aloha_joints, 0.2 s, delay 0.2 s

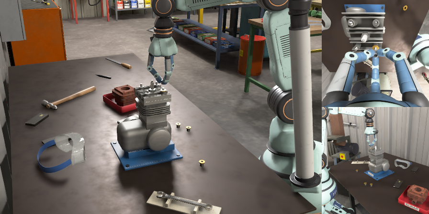R joints -23 -2 93 -4 79 -168, 375 145 287, 0 0 -100, -98 -20 0, 7, tips 0 -10 145, 10 6 145, -10 6 145. Torso joints 207. Base. Camera -22 1242 711, 32 -86 -41, -94 -34 0
[-0.400, -0.028, 1.621, -0.073, 1.383, -2.940, 0.05, 0.000, -0.010, 0.145, 0.010, 0.006, 0.145, -0.010, 0.006, 0.145, 0.207, 0.000, 0.000, 0.000]

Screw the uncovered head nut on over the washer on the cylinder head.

[-0.400, -0.026, 1.636, -0.074, 1.367, -2.939, 0.05, 0.000, 0.006, 0.136, -0.012, -0.007, 0.129, 0.012, -0.007, 0.129, 0.207, 0.000, 0.000, 0.000]
